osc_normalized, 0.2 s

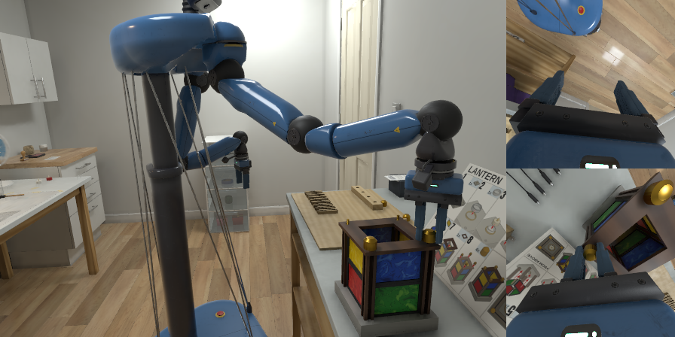R 290 -826 209, 0 0 -100, -63 77 0, 24. L 271 244 41, 0 0 -100, 0 100 0, 94. Base. Camera -248 -1283 512, 34 91 -24, 93 -36 -5

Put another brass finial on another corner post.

[0.000, -0.001, -0.018, 0.000, 0.000, 0.000, 1.00, 0.000, 0.000, 0.000, 0.000, 0.000, 0.000, -1.00, 0.000, 0.000, 0.000]
